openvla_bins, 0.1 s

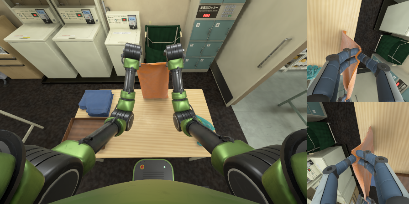R 106 -266 763, -1 20 98, -10 97 -20, 0, tips 0 -11 145, 12 3 146, -12 5 147. L -109 -269 763, 0 19 98, -14 -97 19, 0, tips 0 6 144, 12 -6 146, -12 -7 146. Base. Head 0 57. Camera 1781, 0 -53 -85

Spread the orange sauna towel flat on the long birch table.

127 138 128 124 129 127 0 128 128 128 128 128 128 128 128 128 128 138 129 126 128 128 0 128 128 128 128 128 128 128 128 128 128 128 128 128 128
